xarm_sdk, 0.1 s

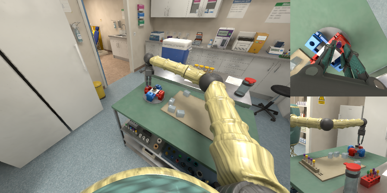R 918 -212 148, -2 -1 -100, 96 -27 -2, 24. Base. Head -12 40. Camera 134 -18 647, 75 -15 -64, -20 -98 0
arm.set_servo_cartesian([917.6, -211.7, 148.0, -178.7, 0.7, 74.1])
arm.set_gripper_position(182)
base.move(0.0, 0.0, 0.0)
head.move(-11.5, 39.8)

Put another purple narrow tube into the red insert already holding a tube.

arm.set_servo_cartesian([914.3, -214.5, 156.5, -178.7, 0.8, 74.1])
base.move(-0.2, 0.0, 0.0)
head.move(-11.4, 39.8)
